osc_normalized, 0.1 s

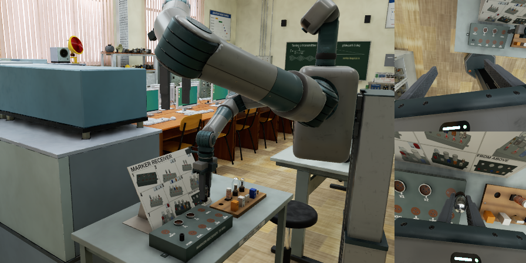R 508 -110 113, 0 0 -100, -24 -97 0, 28. L 455 300 579, 0 0 -100, 0 -100 0, 128. Base. Camera 27 1200 709, 36 -91 -21, -93 -37 2

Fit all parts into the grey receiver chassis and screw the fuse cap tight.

[0.032, 0.139, 0.007, 0.000, 0.000, 0.000, 0.73, 0.000, 0.000, 0.000, 0.000, 0.000, 0.000, -1.00, 0.000, 0.000, 0.000]
